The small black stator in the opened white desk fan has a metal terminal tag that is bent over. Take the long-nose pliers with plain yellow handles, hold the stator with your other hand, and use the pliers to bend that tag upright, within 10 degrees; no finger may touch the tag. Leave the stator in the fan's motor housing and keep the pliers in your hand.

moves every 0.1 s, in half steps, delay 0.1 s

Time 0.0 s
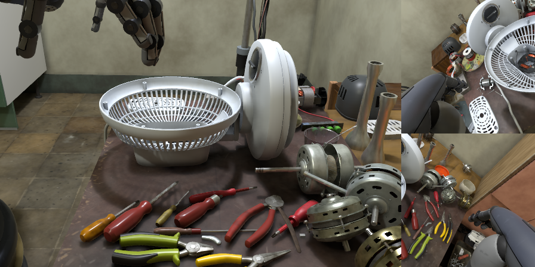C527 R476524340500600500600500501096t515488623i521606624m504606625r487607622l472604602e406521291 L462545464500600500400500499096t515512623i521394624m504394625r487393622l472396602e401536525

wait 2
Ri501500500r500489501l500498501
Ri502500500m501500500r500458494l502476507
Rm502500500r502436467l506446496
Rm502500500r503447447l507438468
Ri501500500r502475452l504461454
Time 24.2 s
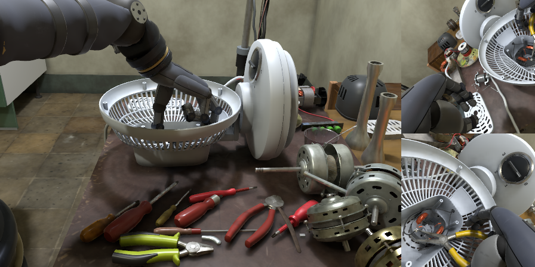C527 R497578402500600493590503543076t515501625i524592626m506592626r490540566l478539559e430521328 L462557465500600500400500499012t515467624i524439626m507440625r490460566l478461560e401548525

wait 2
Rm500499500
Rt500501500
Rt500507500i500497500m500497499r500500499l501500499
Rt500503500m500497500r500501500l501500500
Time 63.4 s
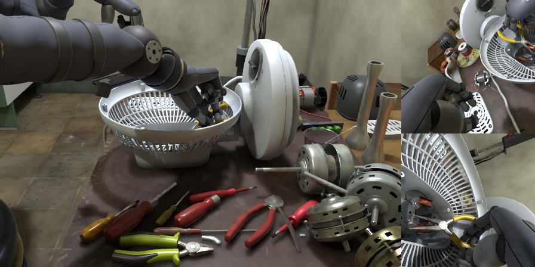C527 R510577409553585500523485596006t514536624i521556625m505558625r490543556l478542551e430522327 L462557465500600500400500499012t515467624i524439626m507440625r490460566l478461560e401548525

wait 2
Rt503515495i499492497m500493497
Rt499500500i498500500m500499500
Rt499498500i499501500m500501500
Rt500498500i499503500m500503500
Rt500497500i499504500m500504500
Rt500496500i499505500m500505500r500499502l500499501
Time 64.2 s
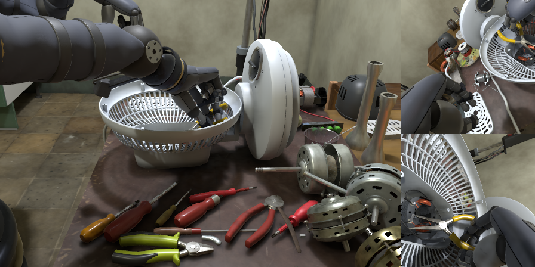C527 R510577409553585500523485596011t514533625i521559625m505560626r490543556l478542551e430522327 L462557465500600500400500499012t515467624i524439626m507440625r490460566l478461560e401548525

Rt501497500i501504500m501503500r500500504l501497503
Ri502502500m501500500r500499505l500499504
Rt501500500i503500500r500499503l500499503
Ri502500500r500497504l500501504
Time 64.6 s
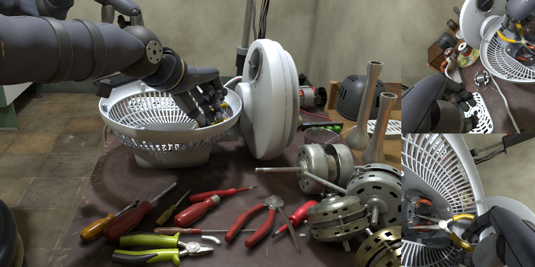C527 R510577409553585500523485596018t515530625i522563625m506563626r490542560l478540554e430522327 L462557464500600500400500499012t515467624i524439626m507440625r490460566l478461560e401548525

R500500500r500498503l501499504
Rr500498503l501499504
Rr500500502
R498496501i500501500m500501500r500500502
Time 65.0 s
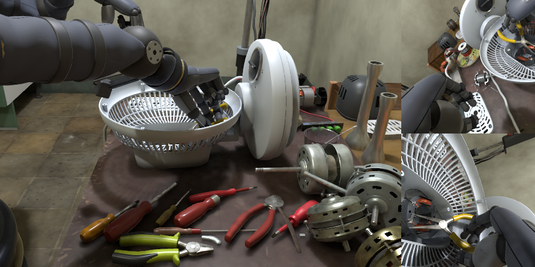C527 R510577409553585500523485596017t515530625i524563625m506563626r490539564l479539559e430522327 L462557464500600500400500499012t515467624i524439626m507440625r490460566l478461560e401548525

R494490501
R489484500t500493500i500507500m500508500
R487480499t500484500i500515500m500516500
R489480500500498500500t500477500i500523500m500521500
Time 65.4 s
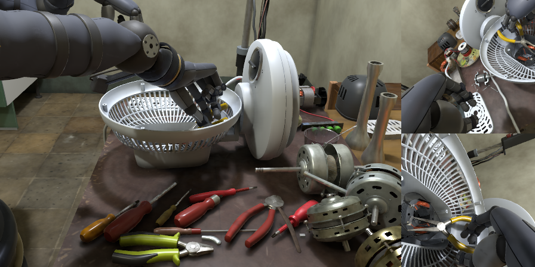C527 R508574409553585500523485596030t515525625i524569626m506570626r490540566l479539559e429520326 L462557465500600500400500499012t515467624i524439626m507440625r490460566l478461560e401548525

R491484504498494501500t500475500i500524500m500523500
R494490507496494502500m500516500
R499496507495492504500
R501498506495492504500
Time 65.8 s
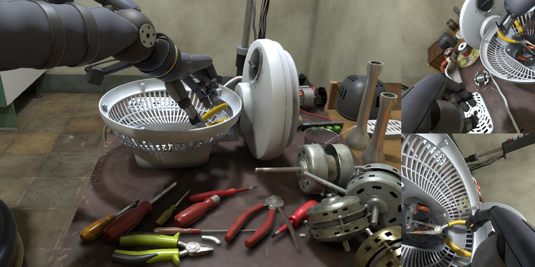C527 R507571410552586500519488597077t515500625i524593626m506592626r490540566l479539559e429519326 L462557465500600500400500499012t515467624i524439626m507440625r490460566l478461560e401548525

R501502506495492504500
R501500506496492502500
R499502507496492502500
R499500507497492503500
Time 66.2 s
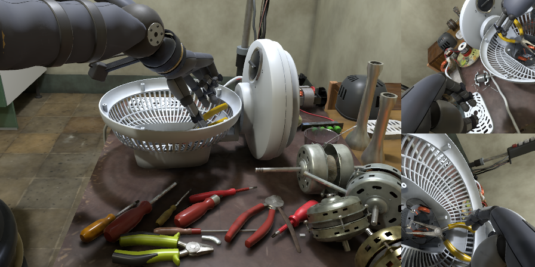C527 R507572411550587501514491599079t515499625i524593626m506593626r490540566l479539559e430520328 L462557465500600500400500499012t515467624i524439626m507440625r490460566l478461560e401548525

R499500507495492504500
R501500506494494502500
R501500508496494502500
R501500508497492503500
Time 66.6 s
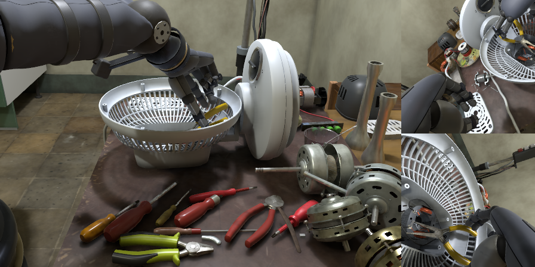C527 R507572413548588501509495599079t515499625i524593626m506593626r490540566l479539559e431522331 L462557465500600500400500499012t515467624i524439626m507440625r490460566l478461560e401548525

R501502506497492503500
R500502504495492504500
R501500506494492502500
R501500508496494502500
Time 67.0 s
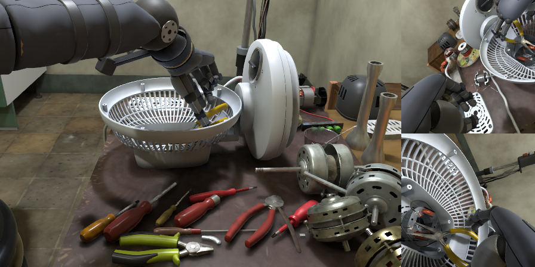C527 R507572414546589501502498600079t515499625i524593626m506593626r490540566l479539559e432523334 L462557464500600500400500499012t515467624i524439626m507440625r490460566l478461560e401548525

R501500506497494503500
R501502506497492503500
R503504507494492502500
R502506506496494502500
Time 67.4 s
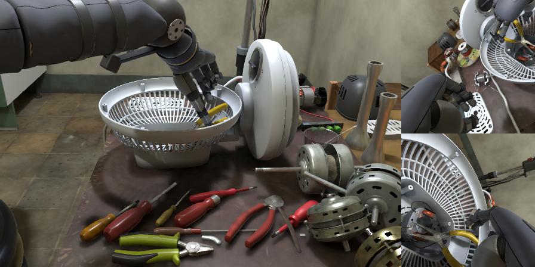C527 R507573416544590500497501600079t515499625i524593626m506593626r490540566l479539559e433524338 L462557464500600500400500499012t515467624i524439626m507440625r490460566l478461560e401548525

hold
hold
hold
hold
R504508500
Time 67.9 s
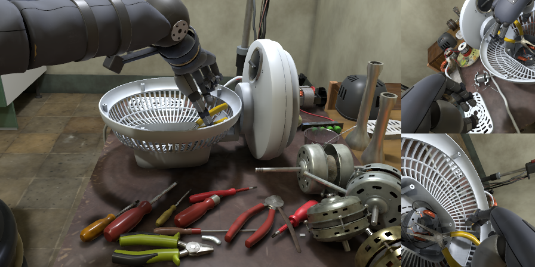C527 R507573416544590501496501600079t515499625i524593626m506593626r490540566l479539559e433524338 L462557465500600500400500499012t515467624i524439626m507440625r490460566l478461560e401548525

R508516499
R509518501
R506514499
R504512500e504500509
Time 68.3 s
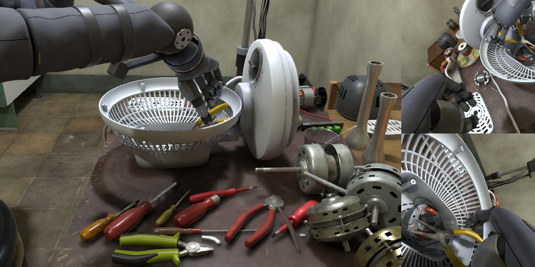C527 R509576416544590501496501600079t515499625i524593626m506593626r490540566l479539559e433527340 L462557465500600500400500499012t515467624i524439626m507440625r490460566l478461560e401548525

R504510500
hold
hold
hold
R500500500t500503500i500496500m500496500
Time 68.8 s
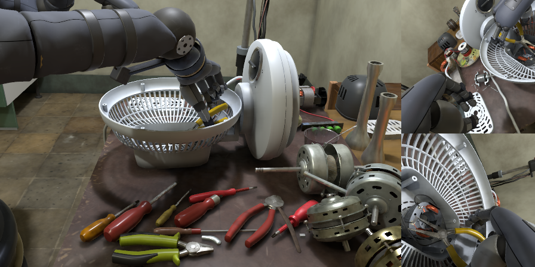C527 R510578416544590501496501600079t515499625i524593626m506593626r490540566l479539559e433526341 L462557465500600500400500499012t515467624i524439626m507440625r490460566l478461560e402548525

hold
Ri500496500m500496500
Rt500502500i500496500m500495500
Rt500502500i500496500m500495500
